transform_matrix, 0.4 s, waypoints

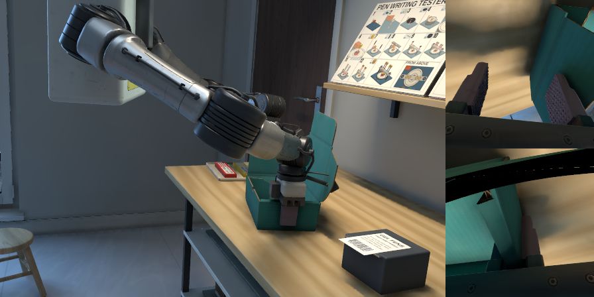R 494 -143 31, 0 0 -100, 10 -100 0, 9. L 466 155 101, 3 -34 -94, 9 -94 34, 70. Base. Camera 336 -1218 422, -1 98 -21, 100 2 6
right matrix: 0.995 0.095 -0.001 0.494 0.095 -0.995 -0.001 -0.143 -0.001 0.000 -1.000 0.031; gripper: 0.009
left matrix: 0.995 0.089 0.034 0.466 0.095 -0.936 -0.338 0.155 0.001 0.340 -0.941 0.101; gripper: 0.070
base: 0.000 0.000 0.000

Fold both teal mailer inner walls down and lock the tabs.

right matrix: 0.996 0.094 -0.003 0.494 0.094 -0.996 0.011 -0.142 -0.002 -0.011 -1.000 0.031; gripper: 0.000
left matrix: 0.995 0.089 0.034 0.471 0.095 -0.938 -0.333 0.100 0.002 0.335 -0.942 0.097
